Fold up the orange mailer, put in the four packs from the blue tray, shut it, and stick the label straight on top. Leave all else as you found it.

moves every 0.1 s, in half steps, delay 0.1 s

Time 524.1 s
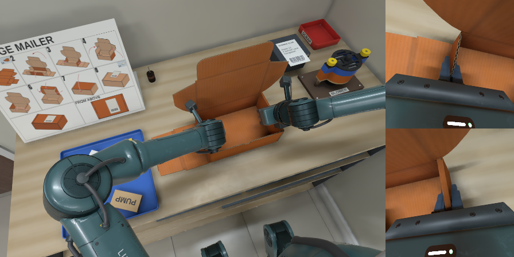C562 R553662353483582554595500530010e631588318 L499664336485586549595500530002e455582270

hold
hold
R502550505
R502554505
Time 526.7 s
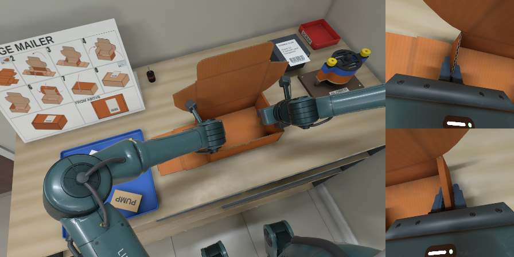C562 R553663352482584551595501531013e631587317 L499664336485586549595500530002e455581270

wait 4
R505548509
R505554509
hold
hold
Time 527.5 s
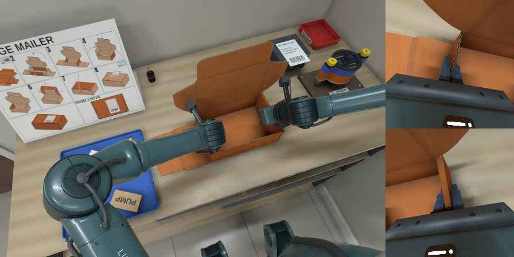C562 R553663352482584551595501531012e631587317 L499664336485586549595500530002e455582270

hold
R505536509505502498494
R505520509505502498494
R505508509504502500494
R503500510506500500495
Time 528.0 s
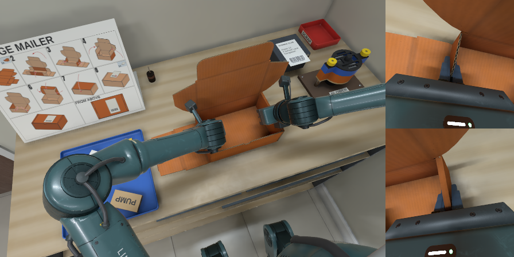C562 R554663352484584551595500530009e631587317 L499664336485586549595500530002e455581269

R501498509
hold
hold
R501510509506500502509
R501520507
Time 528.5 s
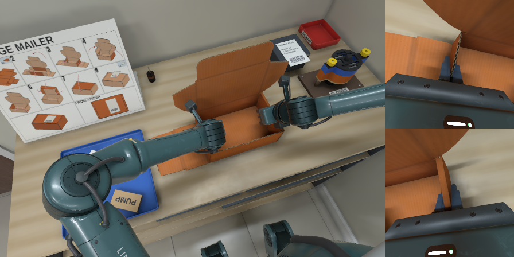C562 R554663352484584552595500530009e631587317 L499664336485586549595500530002e455581269

R501528507
R501536507
R503538508
R503540508
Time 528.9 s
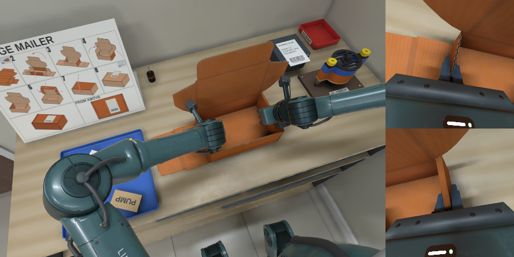C562 R554663352484584552595500530009e631587318 L499664336485586549595500530002e455581270

hold
hold
R501548507
R501554507
R501554507504500501500
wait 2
R503536508504500501490
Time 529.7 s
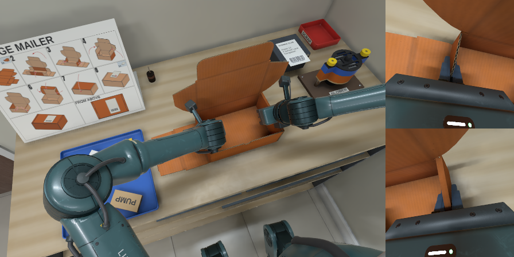C562 R553663352483584552595500530009e631587318 L499664336485586549595500530002e455582270

R503520508
R501508507
R501500507
R501498507
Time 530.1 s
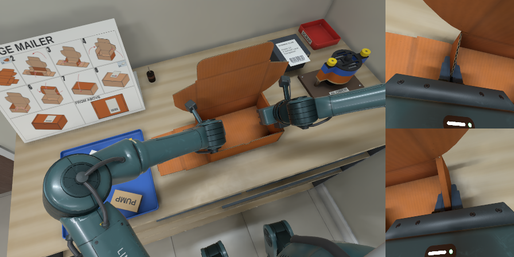C562 R554663352484584552595500530009e631587317 L499664336485586549595500530002e455581269

hold
hold
R501510507504500501510
R501520507
R501530507
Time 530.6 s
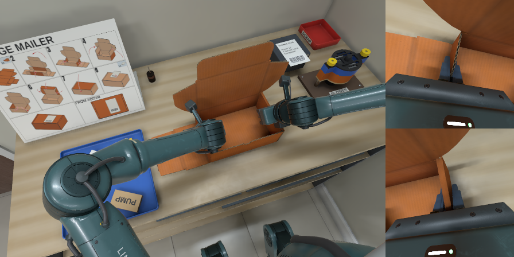C562 R554662352484583553595500530019e631587317 L499664336485586549595500530002e455581270

R501538507
R501540507
R503542508504500500491
R503540508504500500500
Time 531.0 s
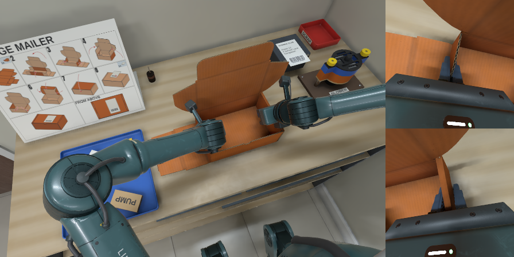C562 R553663352483584552595501530019e631588318 L499664336485586549595500530002e455581270

hold
hold
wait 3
R503548508e491516505
R503554508e493520506
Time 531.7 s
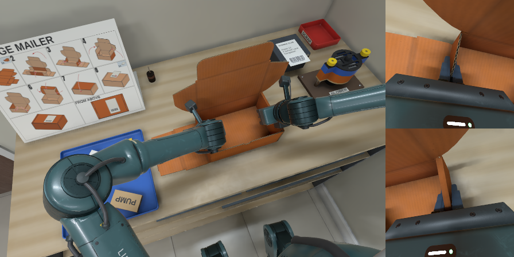C562 R553663352483584552595501530010e631587317 L499664336485586549595500530002e455582270

hold
R503554508
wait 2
R503556508506500500505
hold
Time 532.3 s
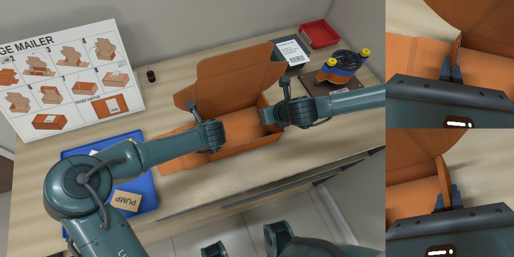C562 R553663352483584551595501530010e631587317 L499664336485586549595500530002e455582270

hold
hold
hold
R504542510509500499493
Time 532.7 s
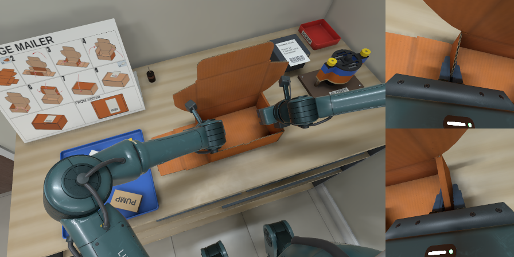C562 R553663352482585550595502531015e631587317 L499664336485586549595500530002e455582270

R504528510
R504516510
R500504511
R500498511 L495528502506498502500
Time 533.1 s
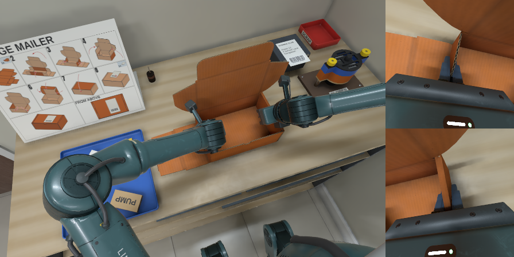C562 R554663352483585550595501531010e631587317 L499664336485586549595500530002e455582269

R500492511 L494526504507498503500
L494526504509500504500
R501494509 L494524504511500504500
hold
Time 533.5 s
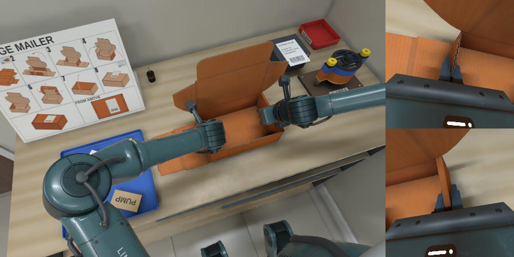C562 R554662352484584551595499531009e631586317 L499664336484585550595500530002e455581269

hold
L494526504
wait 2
L494524504509500504500
L493524506511500504500
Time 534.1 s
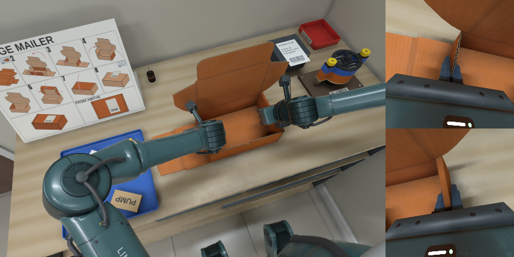C562 R554662352484584552595499530009e631586317 L499664336484585550595500530002e455581269

L493522506513500505500
L493522506513500505500
hold
hold
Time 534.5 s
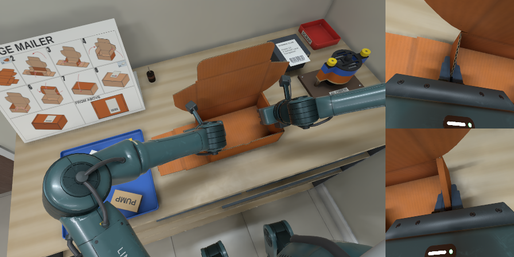C562 R554662352484584552595500531009e631586317 L499664336484584551595500530002e455581269

R499502502500500500500 L493524506511500504500
hold
hold
hold
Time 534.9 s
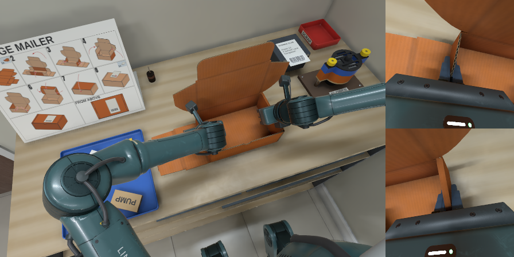C562 R554662352484584552595499530009e631586317 L499664336484584551595500530002e455581269

R499502504502500501505 L494522504509498504507
L494524504
L494524504509500504500
R499504502 L495524502
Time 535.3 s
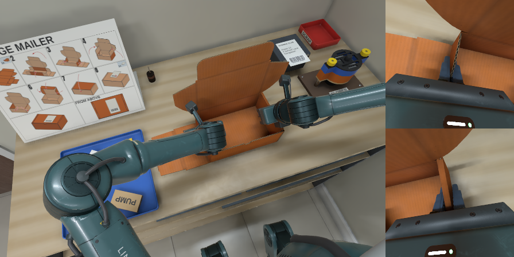C562 R554662352484584552595499530014e631586317 L499664336484584552595500530003e455582270

L495524502506500502500
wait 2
R499504502500500500500 L495522502507500503500
L494520504511500504500
L494520504513500505500
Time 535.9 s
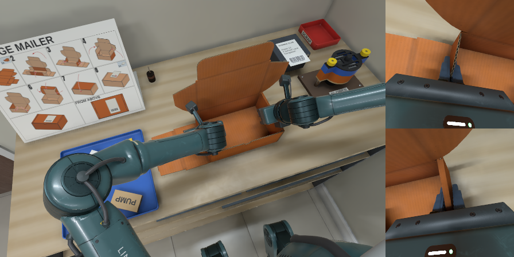C562 R554662352483584552595500531014e631586317 L499664336483584552595500530003e455582269

L494518504515500506500
L494518504
L494518504511500504507
L495520502
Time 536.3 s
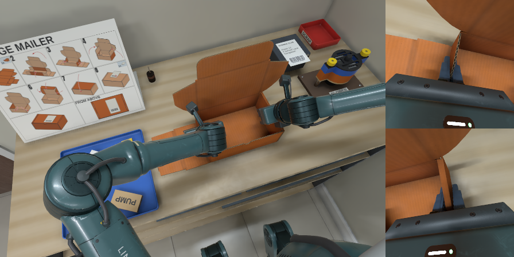C562 R554662352483584552595500531014e631586317 L499664337483582554595500530003e455582270

L495520502
hold
hold
R499504502500500500494 L496520500507500503490
hold
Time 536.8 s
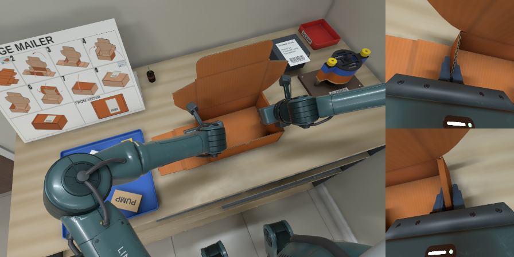C562 R554662352483584552595500531014e631586317 L498664337483582555595500530003e455582269

hold
hold
R499504504502500501500
R500504506504500501500
R501506507
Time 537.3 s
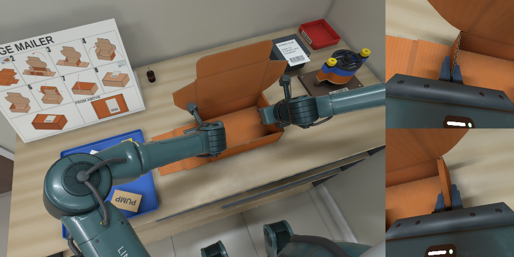C562 R554662352484584552595499530009e631586317 L498664337483582555595500530002e455582270

R501512507
R501520507
R501528507
R503536508
R504544506
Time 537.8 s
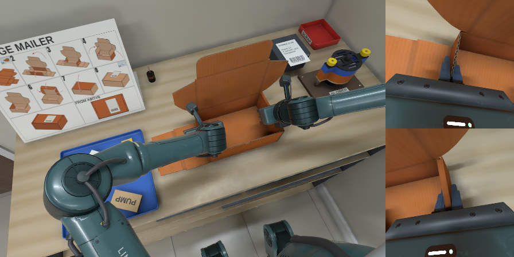C562 R554662352484583553595500530009e631587317 L498664337483582555595500530002e455582270

R504546506
hold
R504544506500498500500
R504542506
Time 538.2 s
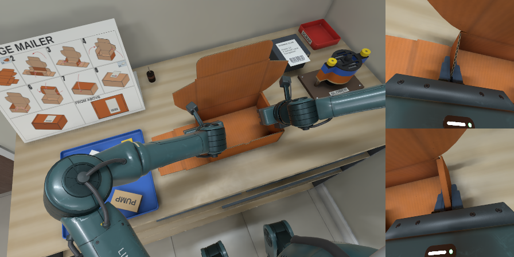C562 R554663352483583553595500530009e631587317 L498664337483582555595500530002e455582270

hold
R502532505 L497518501506500502540
R500514504500500500500 L499512502504500501540
R499504504 L499506502502500501540
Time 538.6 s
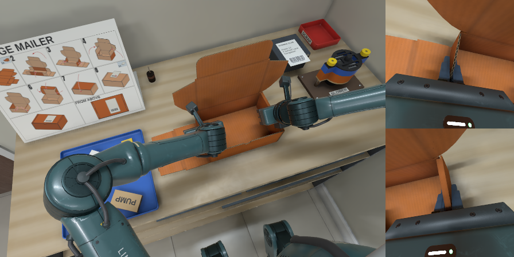C562 R554663352484584552595500530009e631587317 L498664337483582554595500530013e455582270

R499502504 L503496499502500501540
L503466499504500501538
L502418501504500501500e496452477
L491400494491500496500e491440464
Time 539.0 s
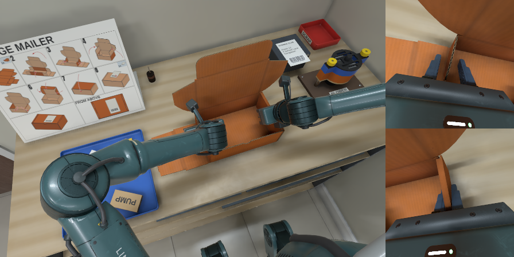C562 R554663352484584552595500530009e631587317 L499656337483582555595500530049e455577267

L483422478470500488500
R501502503 L474456462452500479500
R505502504 L468486451442502473500
R509502506 L453512445442502473500
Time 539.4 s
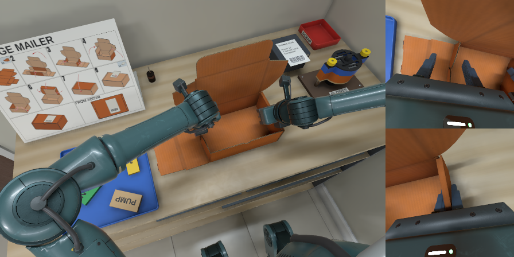C562 R554663353484584552595500530009e632587317 L493644329495596526595497530060e449573260

R512502507 L432536445452502479500
R515502506 L414556451468502487500
R513502505 L407568458485500494500
R509508506 L425556472
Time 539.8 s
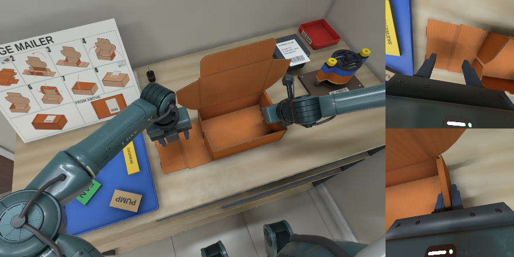C562 R557663354484584552595500530009e634587316 L476655319506600502595494531060e439583254

R506516507504498501500 L464528488
R506522507
hold
hold
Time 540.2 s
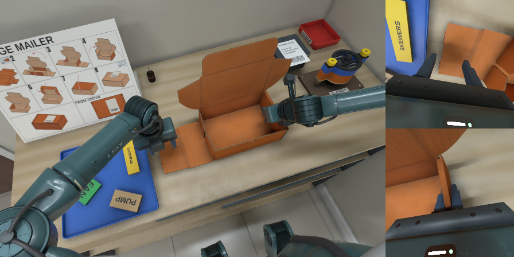C562 R557663354483584552595501530009e635587316 L471658317506600502595494531060e437585251

hold
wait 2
L499518502e503500503
L499534504
L500536504
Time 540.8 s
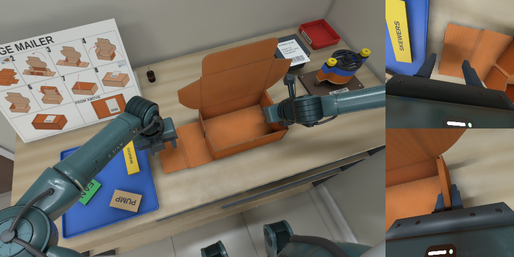C562 R557663354483584552595500530009e635587316 L471659317506600502595494531060e437585252

L501528503
L503520503
L505514504
L510508506
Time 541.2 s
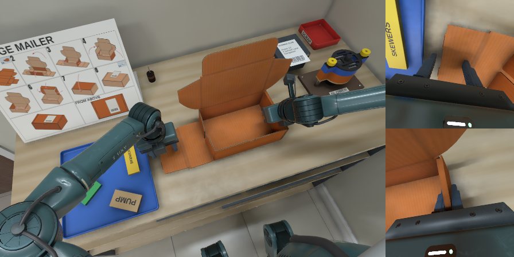C562 R557663354483584552595500530009e635588316 L472666318506600502595494531060e438588253

L514502508
L515502506
L513500505
L509492506
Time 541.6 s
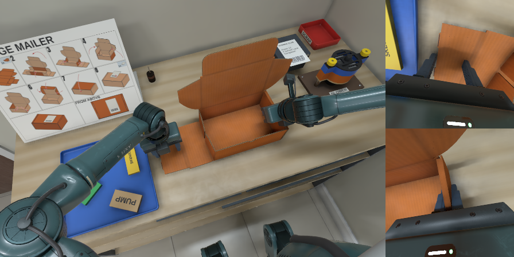C562 R557663354483584552595501530009e635588316 L474666318506600502595494531060e439588255

L507482505
L509472506
L512466507
L519462507
